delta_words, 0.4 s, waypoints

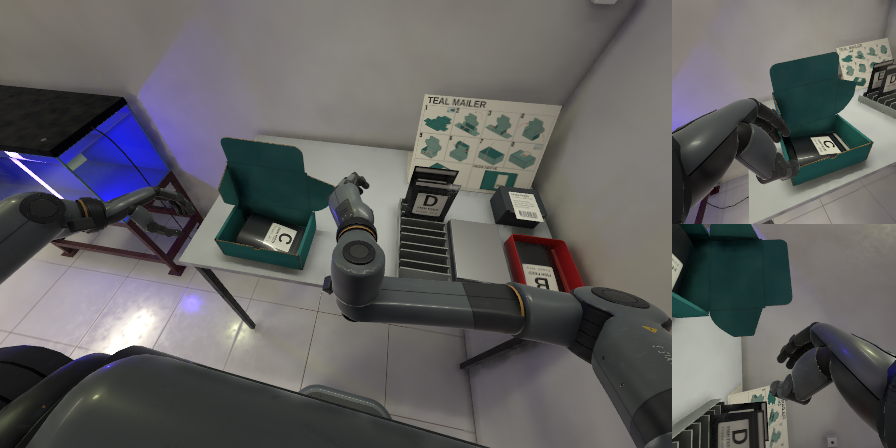R 53 412 371, 49 58 66, -57 -36 74, 30, tips 17 24 124, 26 70 125, 6 70 125, -15 70 121. L -350 460 363, 52 85 6, -18 18 -97, 40, tips 17 -19 123, 26 -75 125, 6 -75 124, -15 -75 121. Base. Camera 1463, 0 79 61, 100 0 0

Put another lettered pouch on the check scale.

R right 82 down 5 away 28 tipnear 12 cw 20 tipleft 10 open 1t500500500i500500500m500500500r500500500 L right 0 open 1t500500500i500500500m500500500r500500500
